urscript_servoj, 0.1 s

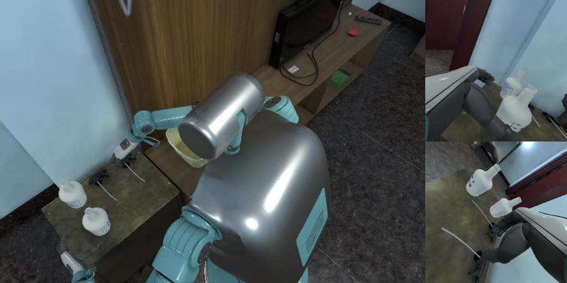R joints 74 10 -60 78 48 -60 -20, 645 34 134, 20 -7 -98, 35 94 0, 43, tips 15 18 124, 21 75 126, 4 76 125. L joints 11 65 -25 91 27 22 103, 554 358 120, 41 -84 -35, -90 -42 -5, 96, tips 15 24 117, 21 -112 120, 4 -113 122. Torso joints 69. Base. Camera -12 404 1225, 31 -48 -82, -83 -56 1
servoj([1.3002, 0.1734, -1.0530, 1.3529, 0.8418, -1.0503, -0.3413]) # right
rq_move(140) # right
set_thumb([0.015, 0.018, 0.124]) # right
set_index([0.021, 0.075, 0.126]) # right
set_middle([0.004, 0.076, 0.125]) # right
servoj([0.1875, 1.1344, -0.4329, 1.5857, 0.4666, 0.3835, 1.7909]) # left
rq_move(0) # left
set_thumb([0.015, 0.024, 0.117]) # left
set_index([0.021, -0.112, 0.120]) # left
set_middle([0.004, -0.113, 0.122]) # left
set_torso([0.069])
set_base([0.000, 0.000, 0.0000])

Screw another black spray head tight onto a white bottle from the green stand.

servoj([1.2721, 0.1790, -1.0780, 1.2525, 0.8379, -0.8848, -0.5079]) # right
set_index([0.021, 0.076, 0.126]) # right
servoj([0.1554, 0.9548, -0.3437, 1.4610, 0.2488, 0.4444, 1.9479]) # left
set_thumb([0.015, 0.012, 0.121]) # left
set_index([0.021, -0.106, 0.122]) # left
set_middle([0.004, -0.109, 0.122]) # left
set_base([0.000, 0.000, -0.0001])
